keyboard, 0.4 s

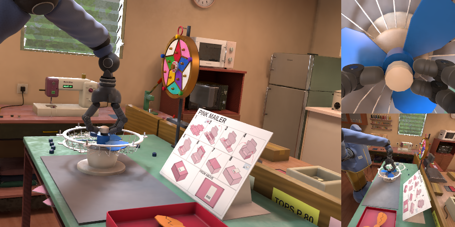R -221 326 1385, 0 100 0, 90 0 44, 36, tips 0 -30 159, 15 28 160, -15 28 161. Base. Camera 1333, 2 16 99, 99 -10 0

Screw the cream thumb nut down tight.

> q41 x1
